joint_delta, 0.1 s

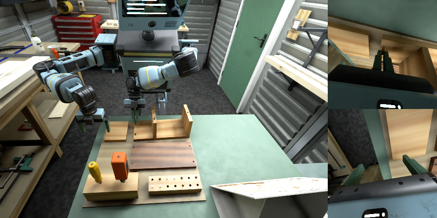R joints 111 53 -86 109 -95 90 -125, 485 -263 879, 0 1 -100, 0 100 1, 110. L joints 133 -9 -115 113 -115 78 -52, 398 -77 857, 53 0 -85, 0 100 0, 6. Torso joints 387. Base. Camera 1045 13 1461, -78 8 -63, 7 100 4

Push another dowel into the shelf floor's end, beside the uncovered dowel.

R500500500499500500499500 L494498493498492497503494 B500500500
